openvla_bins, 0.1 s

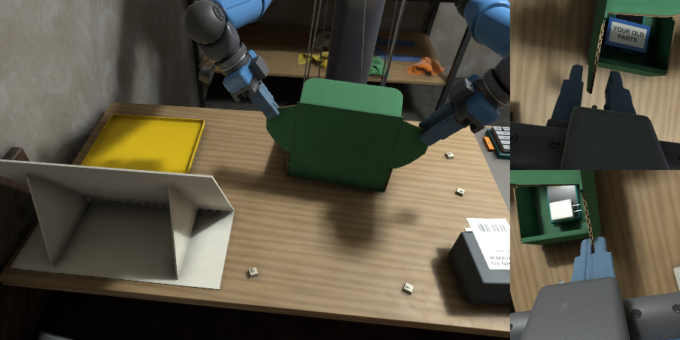R 35 -126 832, 57 65 50, -22 71 -67, 2. L 344 -76 776, -55 47 69, 24 -71 67, 27. Base. Camera 683, 0 -71 -70

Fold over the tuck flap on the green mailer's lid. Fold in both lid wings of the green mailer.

128 128 128 128 128 128 1 128 128 128 128 128 128 0 128 128 128
